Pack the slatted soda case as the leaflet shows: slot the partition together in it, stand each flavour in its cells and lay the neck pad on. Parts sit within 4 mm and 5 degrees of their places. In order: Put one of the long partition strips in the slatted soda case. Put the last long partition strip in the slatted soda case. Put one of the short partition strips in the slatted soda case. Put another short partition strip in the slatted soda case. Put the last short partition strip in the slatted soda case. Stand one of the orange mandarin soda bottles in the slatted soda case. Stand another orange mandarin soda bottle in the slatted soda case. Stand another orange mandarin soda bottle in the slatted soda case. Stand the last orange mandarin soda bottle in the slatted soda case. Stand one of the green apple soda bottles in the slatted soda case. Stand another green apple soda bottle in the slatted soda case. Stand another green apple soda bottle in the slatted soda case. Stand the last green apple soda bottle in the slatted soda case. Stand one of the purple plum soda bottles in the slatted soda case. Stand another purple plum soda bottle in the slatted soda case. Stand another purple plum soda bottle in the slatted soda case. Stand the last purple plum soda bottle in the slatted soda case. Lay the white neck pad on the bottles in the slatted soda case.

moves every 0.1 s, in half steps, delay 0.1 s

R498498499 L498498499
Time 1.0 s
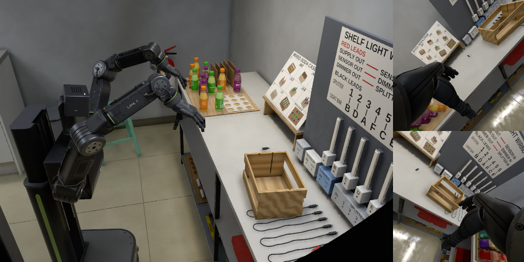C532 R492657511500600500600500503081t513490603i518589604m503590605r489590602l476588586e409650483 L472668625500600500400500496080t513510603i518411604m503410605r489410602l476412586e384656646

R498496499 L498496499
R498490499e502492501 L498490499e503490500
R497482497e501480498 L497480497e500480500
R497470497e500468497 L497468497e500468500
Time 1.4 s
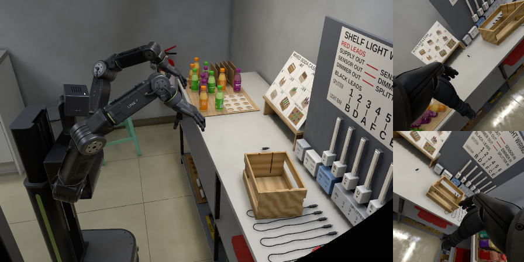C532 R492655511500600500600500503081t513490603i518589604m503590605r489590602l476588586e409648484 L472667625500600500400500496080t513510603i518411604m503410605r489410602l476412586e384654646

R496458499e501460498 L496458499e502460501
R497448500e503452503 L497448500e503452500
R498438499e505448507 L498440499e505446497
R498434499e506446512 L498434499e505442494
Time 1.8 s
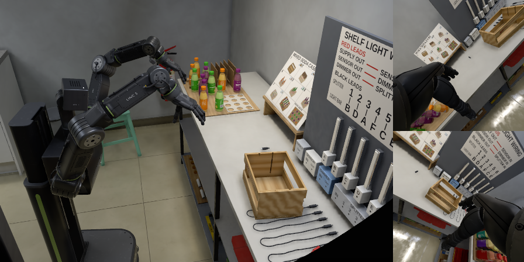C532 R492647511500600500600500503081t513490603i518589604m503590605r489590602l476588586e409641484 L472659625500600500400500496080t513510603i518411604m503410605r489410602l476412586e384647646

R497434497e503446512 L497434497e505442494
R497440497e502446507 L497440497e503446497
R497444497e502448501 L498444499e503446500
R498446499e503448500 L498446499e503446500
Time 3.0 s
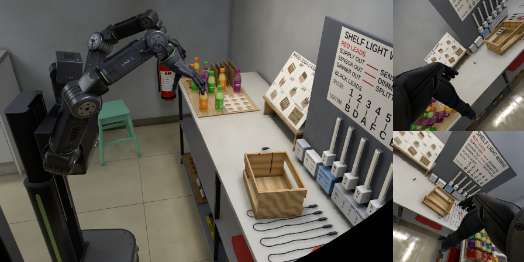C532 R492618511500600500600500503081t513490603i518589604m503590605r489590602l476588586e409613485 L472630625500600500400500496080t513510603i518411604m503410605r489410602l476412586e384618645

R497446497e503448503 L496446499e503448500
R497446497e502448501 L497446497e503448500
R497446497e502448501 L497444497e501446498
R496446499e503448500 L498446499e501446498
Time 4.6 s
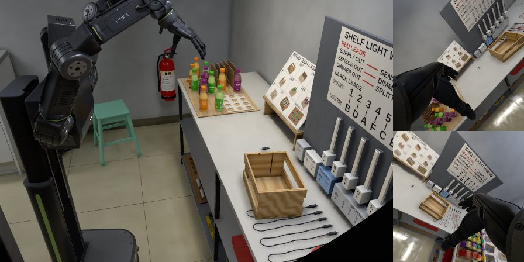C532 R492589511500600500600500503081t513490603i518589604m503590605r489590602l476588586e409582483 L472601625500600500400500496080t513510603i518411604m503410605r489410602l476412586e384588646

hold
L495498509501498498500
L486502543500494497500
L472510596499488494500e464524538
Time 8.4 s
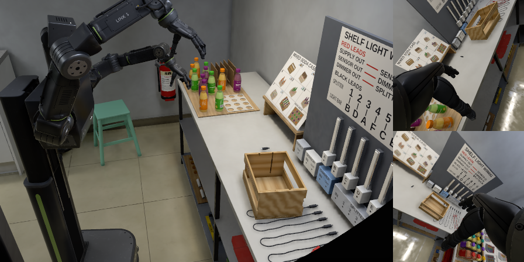C532 R492589512500600500600500503081t513490603i518589604m503590605r489590602l476588586e409582483 L478679652500600500405500531080t513511603i520411604m505410605r491466561l482468559e386656676

Lt500499500i500503501m500501500r500500497l501499495
R495514478 L522498495500494500500t500494501i500509501m500507500
R490532451e493514438 L556500488500486500500t500489501i500514501m500512500r500500499
R489550424e488524406 L592504481498478499500t500485501i500512500m500512500e596526467
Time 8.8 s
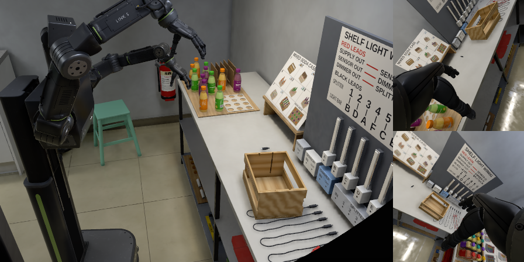C532 R492590510500600500600500503081t513490603i518589604m503590605r489590602l476588586e408582479 L479679652500600500405500530079t513507604i520417606m505414605r491466556l482467551e391659675

R490562407e491536390 L617510476500472500500t500487500i500511500m500512500e608510458
R489566402e486540393 L628516475501468498500t500488500i500511500m500512500e611494451
R485566403e484544402 L631526477503468497500t500487500i500512500m500512500e612496441
R483564407e486550406 L622542480503470497500t500487500i500511500m500512500
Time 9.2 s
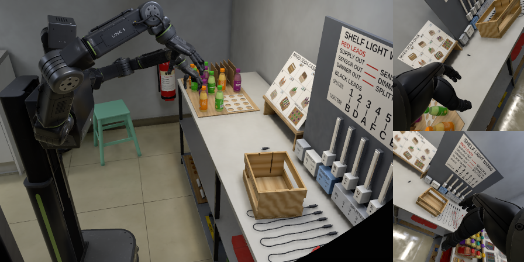C532 R491601495500600500600500503081t513490603i518589604m503590605r489590602l476588586e405588461 L499681649499600499401499514048t513491604i520432606m505430605r492466556l482467550e409660667

R483564407 L609562482503472497500t500489500i500512500m500512500
R484566408e488562416 L582576487503478497500t500490500i500506500m500512500
R486566406e487566423 L554582490503486497500t500492500i500506500m500505500
R486566406 L527564496503492497500t500497500i500504500m500505500
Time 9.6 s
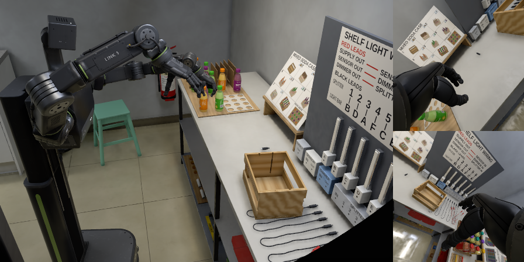C532 R488612479500600500600500503081t513490603i518589604m503590605r489590602l476588586e402599445 L517692646499600499400499499021t513478605i520444606m505444605r492466556l482467550e422663657

R486566406e487572433 Li500502500m500501500
R484566408e485572439 Lt501488496i499507497m500508497r500500499l500500498
R486566406 L497502500t500499500i500501500m500501500r500501500l500500499
R486566406e483574451 Lt501491497i500505498m500505498r500500499l500500499
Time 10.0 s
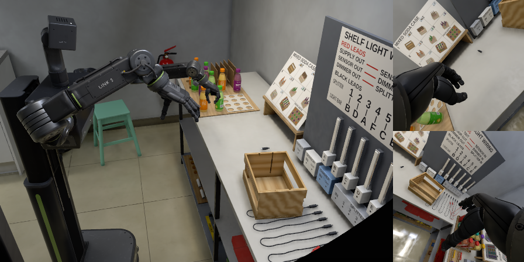C532 R486624463500600500600500503081t513490603i518589604m503590605r489590602l476588586e398611434 L520698646500600500400500497009t513471603i519449604m505449604r492466555l482467550e422665656

R486566406e482574455 Lt499505501i501497501m500497501
R486562412 Lm500498501r500499500l500500501
R489556422 Lt499505502r500500501
R490538446
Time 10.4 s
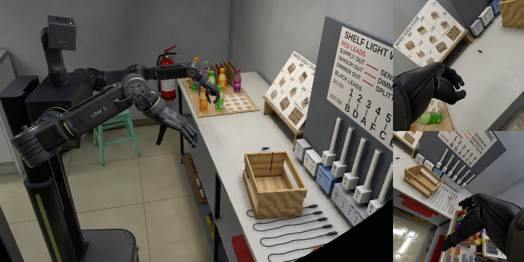C532 R484635447500600500600500503081t513490603i518589604m503590605r489590602l476588586e395623427 L520698645500600500400500497012t513473604i520448605m505448605r492466555l482467550e422665656

R494520472
hold
hold
R497498503500502500500
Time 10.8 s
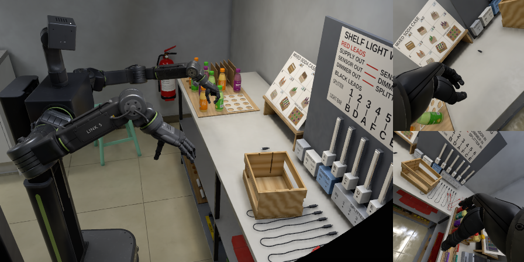C532 R484639442500600500600500504081t513490603i518589604m503590605r489590602l476588586e394626426 L520698645500600500400500497014t512474605i520447605m505447605r492466556l482467550e422665656

hold
hold
hold
R497498500
hold
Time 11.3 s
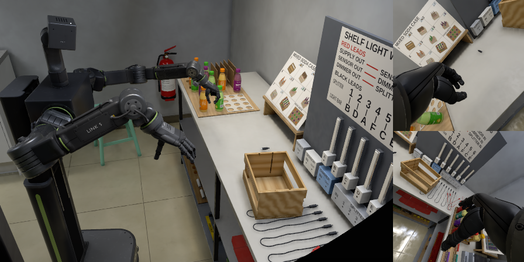C532 R484639442500600500600500503081t513490603i518589604m503590605r489590602l476588586e394626426 L520698645500600500400500497014t512474605i520447605m505447605r492466556l482467550e422665656

R494496501 L497500503
hold
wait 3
B501502500
B503507501
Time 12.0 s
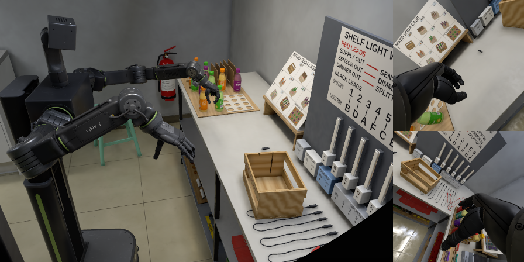C532 R483639442500600500600500503081t513490603i518589604m503590605r489590602l476588586e394626426 L520698646500600500400500497014t512474605i520447605m505447605r492466556l482467550e422665657

B506513502
B510519503
B513525504
B515531506
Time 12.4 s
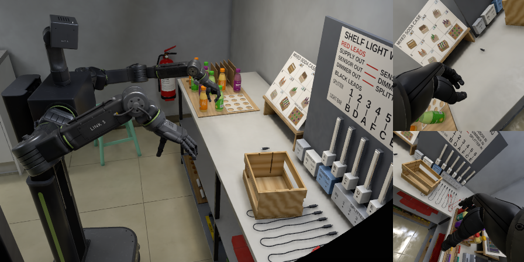C532 R487639448500600500600500503081t513490603i518589604m503590605r489590602l476588586e398626434 L522698653500600500400500496014t512474605i520447605m505447605r492466556l482467550e425665664

B518537507
B521542507
B523547507
B525552508
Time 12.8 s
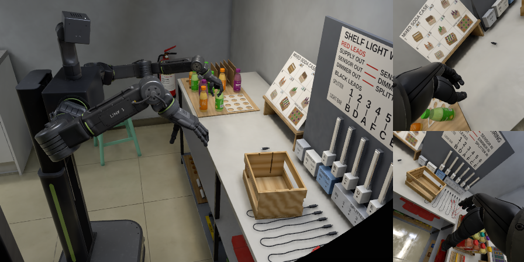C532 R496639467500600500600500505081t513490603i518589604m503590605r489590602l476588586e408626452 L527698672500600500400500494014t512474605i520447605m505447605r492466556l482467550e430665683

B527556509
B528559510
B530562511
B531564511
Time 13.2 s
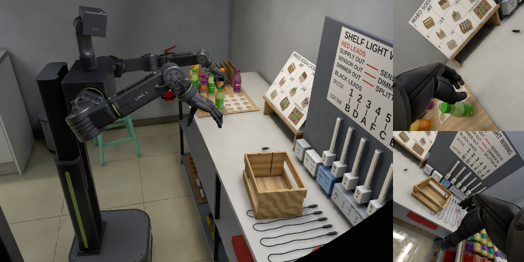C532 R509639496500600500600500508081t513490603i518589604m503590605r489590602l476588586e422626478 L534698701500600500400500492014t512474605i520447605m505447605r492466556l482467550e437665710

B532566511
B533567511
B533568511
B533568511
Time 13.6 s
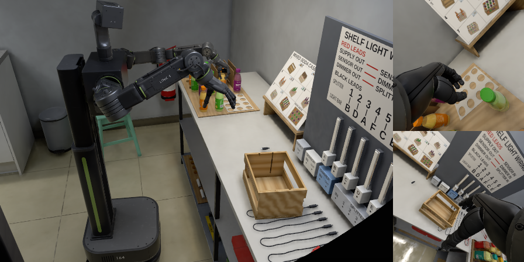C532 R523639529500600500599500511081t513490603i518589604m503590605r489590602l476588586e436626509 L541698735500600500401500488014t512474605i520447605m505447605r492466556l482467550e445665741

B532568511
B532567511
B531565511
B530562511
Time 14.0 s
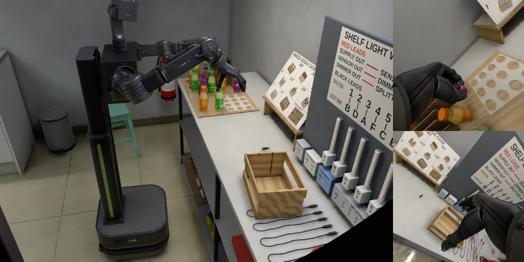C532 R536639564500600500599500514081t513490603i518589604m503590605r489590602l476588586e450626540 L548698770500600500401500485014t512474605i520447605m505447605r492466556l482467550e450665773

B529559510
B527556509
B525552508
B523547508
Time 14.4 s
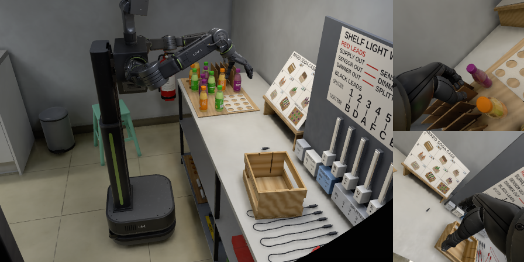C532 R546639594500600500599500517081t513490603i518589604m503590605r489590602l476588586e460626567 L552699801500600500402500482014t512474605i520447605m505447605r492466556l482467550e455665800

B521542507
B519538506
B516532505
B513526505
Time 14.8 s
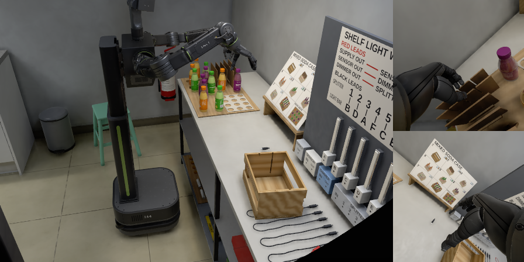C532 R553639615500600500598500519081t513490603i518589604m503590605r489590602l476588586e467626585 L555698822500600500402500480014t512474605i520447605m505447605r492466556l482467550e458665818

B509520504
B507514502
B504507501
hold
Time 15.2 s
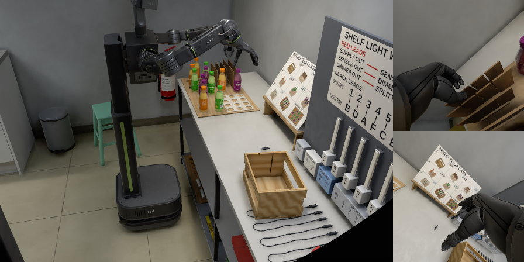C532 R556638625500600500598500520081t513490603i518589604m503590605r489590602l476588586e470626593 L556698832500600500402500480014t512474605i520447605m505447605r492466556l482467550e458665825

hold
hold
hold
hold
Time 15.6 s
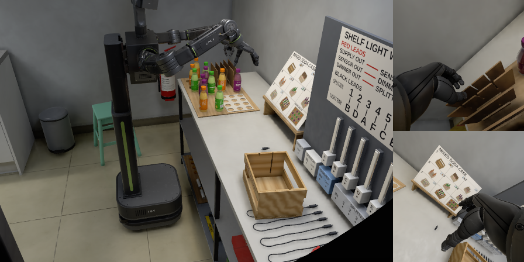C532 R556639624500600500598500520081t513490603i518589604m503590605r489590602l476588586e470626593 L556698831500600500402500480014t512474605i520447605m505447605r492466556l482467550e458665825

L497532510
L497562516
L498588522500498500500
L497596523
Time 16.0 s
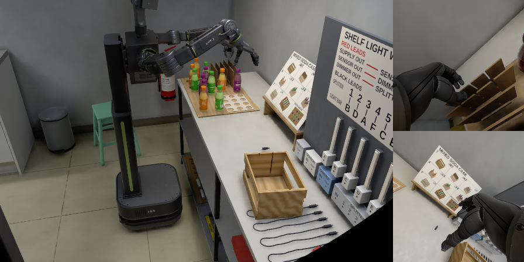C532 R556639625500600500598500520081t513490603i518589604m503590605r489590602l476588586e470626593 L556705833500600500402500480014t512474605i520447605m505447605r492466556l482467550e458668824

L496588517
L497572507
L497544503
L497522500
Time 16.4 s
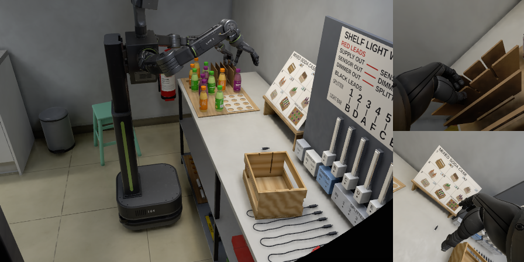C532 R556639625500600500598500520081t513490603i518589604m503590605r489590602l476588586e470626593 L556719836500600500402500479014t512474605i520447605m505447605r492466556l482467550e459673822

hold
hold
hold
Lt500496500i500502500m500503500
Lt500494500i500504500m500505500
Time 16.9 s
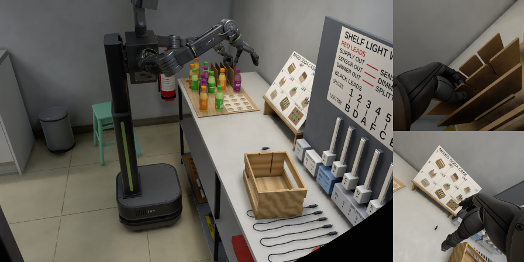C532 R556639625500600500598500520081t513490603i518589604m503590605r489590602l476588586e470626593 L556721836500600500402500479014t512474605i520447605m505447605r492466556l482467550e459673822

Li500504500m500505500
Lt500494500i500504500m500506500
Lt500495500i500505500m500506500
Lt500495500m500506500
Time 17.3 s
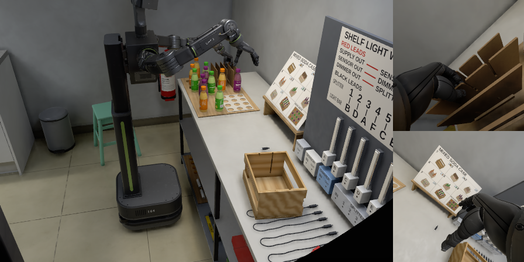C532 R556639625500600500598500520081t513490603i518589604m503590605r489590602l476588586e470626593 L556721836500600500402500479003t512468605i520452605m505453606r492466556l482467550e459673822

Lt500500499i500505500m500500499
Lt500495498i499501499m500503498
Lt501489497i499502499m499505498r500500499l500500499
Lt501485495i499503498m499507497r500500497l501500498
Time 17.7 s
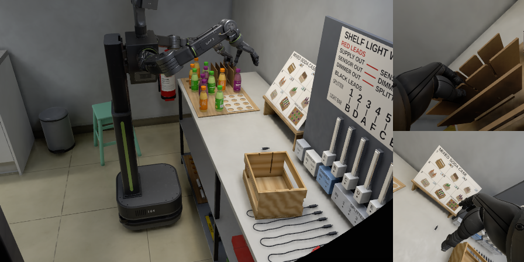C532 R556639624500600500598500520081t513490603i518589604m503590605r489590602l476588586e470626593 L556721836500600500402500479001t512468605i520455605m506454606r492466556l482467550e459673822

hold
Li499505498l501500498
Lt501488496r500500498l500500498
Lr500500498
hold
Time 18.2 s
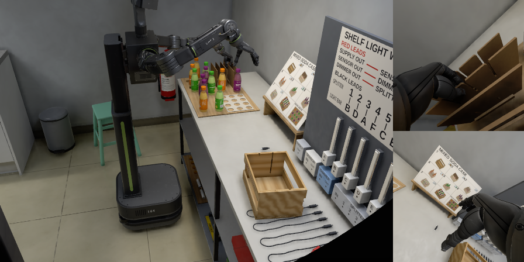C532 R556639624500600500598500520081t513490603i518589604m503590605r489590602l476588586e470626593 L556721836500600500402500479000t512466605i520454605m505454606r492467551l482467547e459673822

Lr500500498l500500498
L497496500
L497482500
L497464500r500500498l501499498
L497434500
L498406499
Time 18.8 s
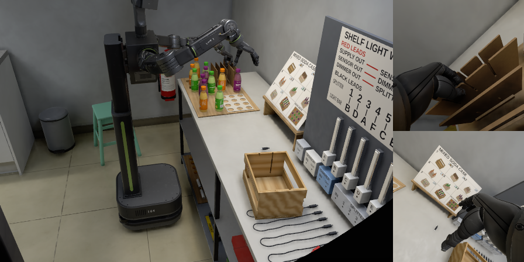C532 R556639625500600500598500520081t513490603i518589604m503590605r489590602l476588586e470626593 L556717836500600500402500479000t512466605i520454605m505454606r492467549l482467544e458672823

L498382499
L498368499r500499499l499499499e511442509
L498362496
L498364490
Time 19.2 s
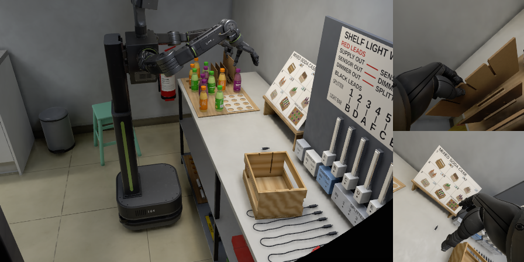C532 R556639625500600500598500520081t513490603i518589604m503590605r489590602l476588586e470626593 L556698836500600500402500479000t512466605i520454605m505455606r492466548l482466543e459663825

L500376472500496500500
L503392448500494500500r499499499e521442493
L506422415500490500500e518440494
L509448389500486500500e520442491
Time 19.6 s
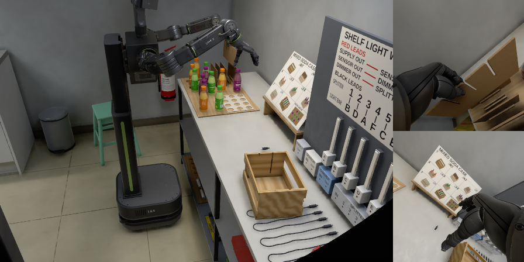C532 R556639625500600500598500520081t513490603i518589604m503590605r489590602l476588586e470626593 L557677830501600500403501476000t512466605i520454605m505455606r492465547l481465543e462653825

Re503498503 L510476372499484502500e525446482
L512488364499484502500e528446474
L512496361499484502500e540440463
L512498361500484500500e545438454
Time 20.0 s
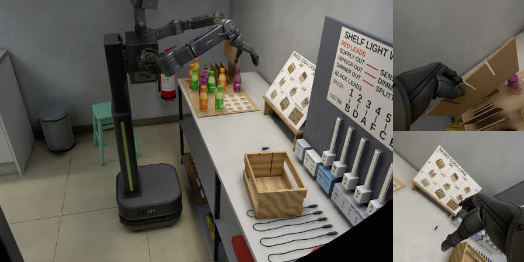C532 R556639624500600500598500520081t513490603i518589604m503590605r489590602l476588586e470626593 L559673808500600500405500467000t512466605i520454605m505455606r491465547l481465543e466644821

L511498362498482499500e551436443
L511500362498484499500e551434433
L511504368498484499500e551434423
L510510379500486500500e546434417
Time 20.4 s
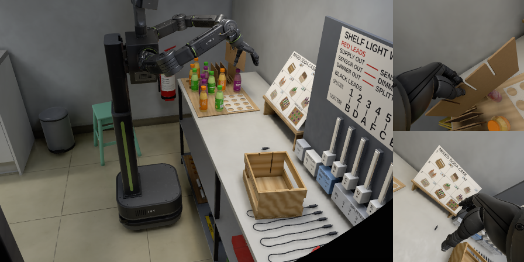C532 R556639624500600500598500520081t513490603i518589604m503590605r489590602l476588586e470626593 L561673784500600500409500458000t512466605i520454605m505455606r491465547l481465543e474632811

L506514403500488500500e537448425
L504514431500492500500e528464440
L502508463e516482464
hold
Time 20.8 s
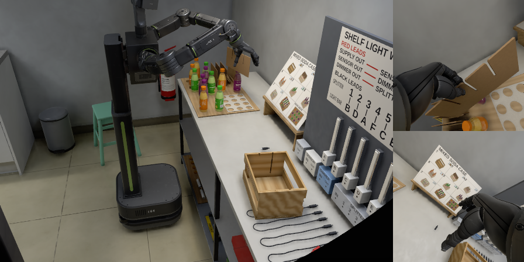C532 R556639624500600500598500520081t513490603i518589604m503590605r489590602l476588586e470626593 L563676768500600500412500452000t512466605i520454605m505455606r491465547l481465543e479625800

hold
hold
hold
hold
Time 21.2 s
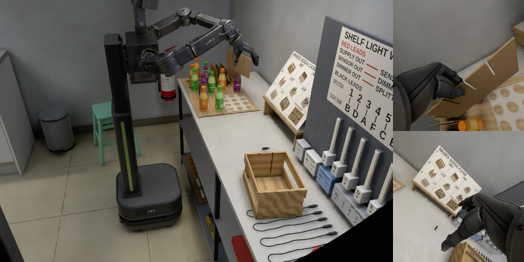C532 R556639624500600500598500520081t513490603i518589604m503590605r489590602l476588586e470626593 L563676767500600500412500452000t512466605i520454605m505455606r491465547l481465543e479625799

B500497499
B500492497
L496498499500498500500 B501487495
B501481493
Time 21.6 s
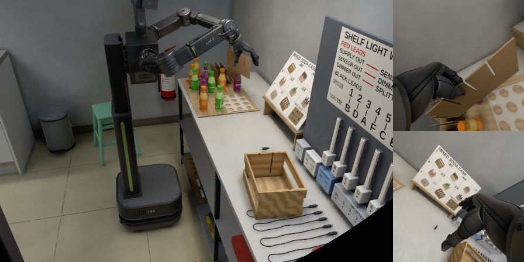C532 R556638622500600500598500520081t513490603i518589604m503590605r489590602l476588586e470626589 L564676765500600500412500452000t512466605i520454605m505455606r491465547l481465543e481625796

L498498496 B501475491
B501470489
B501465488
B501460486
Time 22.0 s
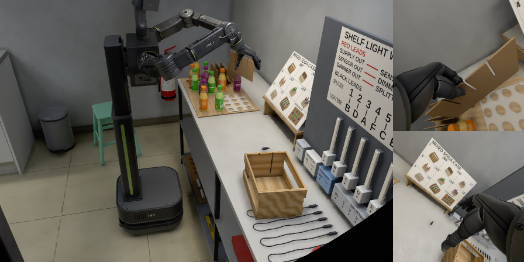C532 R556639607500600500599500517081t513490603i518589604m503590605r489590602l476588586e469626576 L568676750500600500411500454000t512466605i520454605m505455606r491465547l481465543e487625782

B501456484
B501452482
B501447481
B501444480
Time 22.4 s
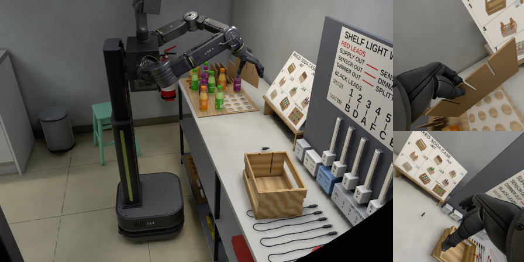C532 R556639582500600500599500512081t513490603i518589604m503590605r489590602l476588586e467626554 L574676724500600500409500458000t512466605i520454605m505455606r491465547l481465543e495625759

B501441479
B501438477
B501435476
B501434476
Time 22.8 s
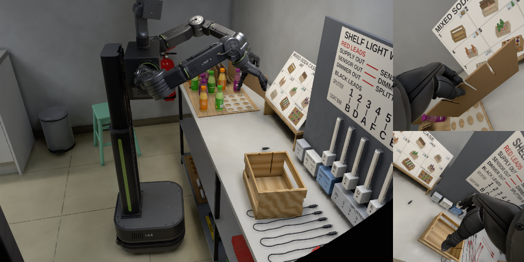C532 R553639548500600500600500506081t513490603i518589604m503590605r489590602l476588586e462626525 L580676688500600500407500464000t512466605i520454605m505455606r491465547l481465543e503625728

B501433476
B501432475
B501431475
B501432475
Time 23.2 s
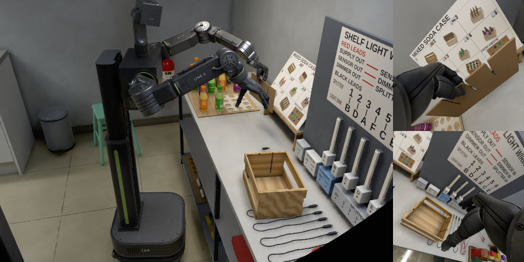C532 R547639511500600500600500499081t513490603i518589604m503590605r489590602l476588586e455626494 L584676648500600500404500471000t512466605i520454605m505455606r491465547l481465543e510625694

B501432476
B501433476
B501435476
B501437477
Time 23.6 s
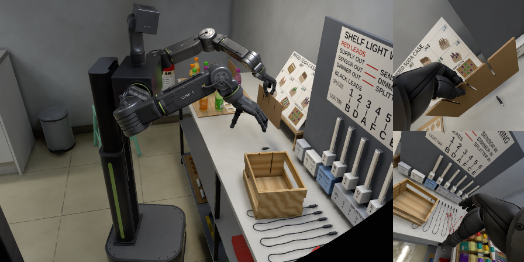C532 R539639474500600500600500491081t513490603i518589604m503590605r489590602l476588586e446626464 L586676608500600500402500478000t512466605i520454605m505455606r491465547l481465543e515625659

B501439478
B501442479
B501445480
B501449482
